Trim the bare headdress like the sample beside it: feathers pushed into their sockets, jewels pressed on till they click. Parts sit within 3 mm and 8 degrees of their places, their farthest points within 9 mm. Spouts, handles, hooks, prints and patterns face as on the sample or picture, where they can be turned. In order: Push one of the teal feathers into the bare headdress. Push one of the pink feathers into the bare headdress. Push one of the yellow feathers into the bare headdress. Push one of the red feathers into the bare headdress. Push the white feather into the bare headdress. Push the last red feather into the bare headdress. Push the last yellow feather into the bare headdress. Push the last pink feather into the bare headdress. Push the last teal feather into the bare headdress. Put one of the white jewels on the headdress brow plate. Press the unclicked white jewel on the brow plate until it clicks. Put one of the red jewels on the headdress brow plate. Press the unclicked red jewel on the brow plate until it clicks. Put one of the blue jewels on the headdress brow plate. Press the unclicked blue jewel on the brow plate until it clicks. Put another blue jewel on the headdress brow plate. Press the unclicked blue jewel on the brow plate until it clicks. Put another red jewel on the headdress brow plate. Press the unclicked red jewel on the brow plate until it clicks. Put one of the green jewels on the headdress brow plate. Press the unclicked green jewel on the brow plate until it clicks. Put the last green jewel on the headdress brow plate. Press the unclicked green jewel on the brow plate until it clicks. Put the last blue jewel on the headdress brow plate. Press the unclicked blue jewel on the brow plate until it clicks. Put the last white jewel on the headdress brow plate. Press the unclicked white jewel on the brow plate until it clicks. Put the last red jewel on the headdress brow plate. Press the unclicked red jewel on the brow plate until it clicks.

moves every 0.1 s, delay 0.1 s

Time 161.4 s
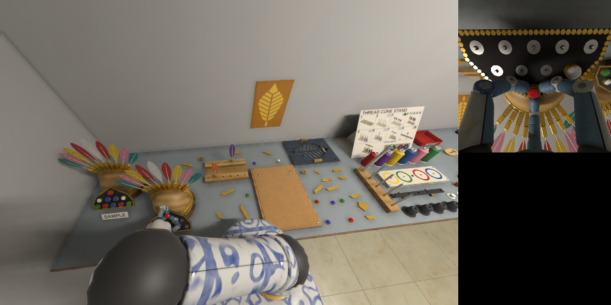C548 R435664309492562578411460522020t500481632i515508632m485508632e476553253

Rt500498500i502501500
Ri502501500m498501500
Ri502501501
Rt500500501m499501501
Rt500500501i501501501m499501501
R501501500
hold
Rt500499500
R500499499
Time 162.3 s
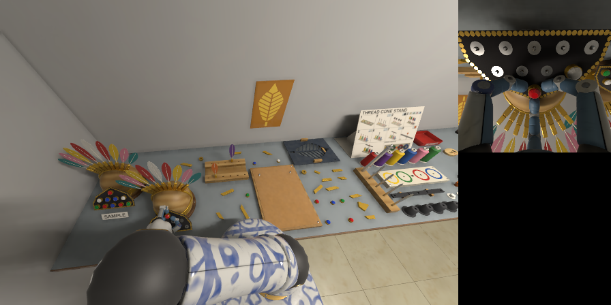C548 R436665309492562578411460522026t500479632i518510632m482510633e476553253

R501497496
R501495493
R501493492
R501495494
hold
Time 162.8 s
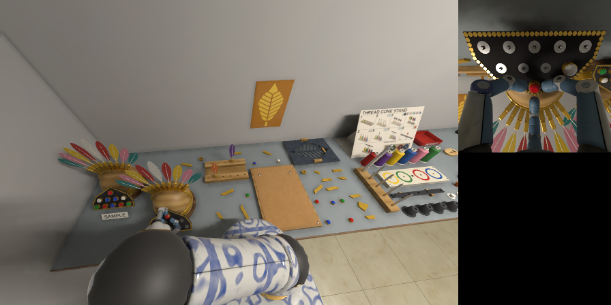C548 R436662306492562578411460522027t500478632i518510633m482510633e478551252

R500499500
hold
hold
Rt500505500i496498500m505498500
hold
Rt500505500i496498500m505498500
